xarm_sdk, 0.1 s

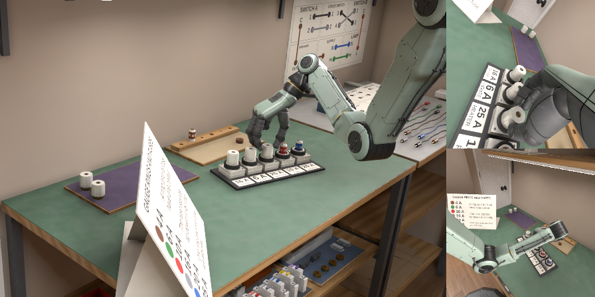R 535 -192 85, 1 0 -100, 66 75 0, 36, tips 20 28 148, 31 83 150, 8 84 150, -13 49 79. Base. Camera -130 1282 723, 45 -81 -38, -86 -51 8
arm.set_servo_cartesian([534.6, -191.5, 85.0, 179.8, 0.4, 138.9])
arm.set_gripper_position(266)
arm.move_thumb(19.6, 28.4, 148.3)
arm.move_index(30.8, 83.3, 150.1)
arm.move_middle(8.3, 83.9, 149.9)
arm.move_ring(-13.3, 48.9, 79.2)
base.move(0.0, 0.0, 0.0)

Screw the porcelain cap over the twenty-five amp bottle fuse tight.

arm.set_servo_cartesian([533.9, -191.1, 84.8, 179.5, 0.0, 141.7])
arm.set_gripper_position(267)
arm.move_thumb(19.8, 28.0, 148.4)
arm.move_middle(8.2, 84.2, 150.0)
arm.move_ring(-13.3, 48.9, 78.8)
